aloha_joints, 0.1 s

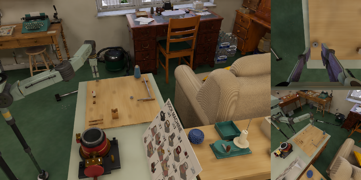R joints -7 100 -94 66 -80 90 73, 723 409 90, 2 0 -100, -1 -100 0, 34. Torso joints 610. Base. Camera 839 -1047 942, 10 80 -59, 98 -17 -5
[-0.119, 1.745, -1.649, 1.145, -1.397, 1.567, 1.272, 0.29, 0.610, 0.000, 0.000, 0.000]

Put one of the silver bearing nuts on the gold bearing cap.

[-0.124, 1.708, -1.667, 1.138, -1.412, 1.538, 1.270, 0.29, 0.610, 0.000, 0.000, 0.000]
